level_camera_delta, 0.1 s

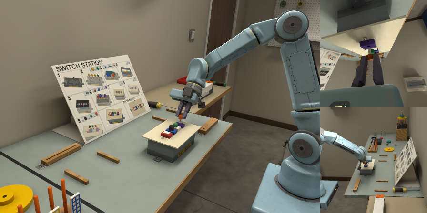R 101 323 804, -34 77 -54, 85 0 -53, 14. Camera 437, 2 34 94, 100 -5 0

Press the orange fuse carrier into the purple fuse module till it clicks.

R500502500500500500486
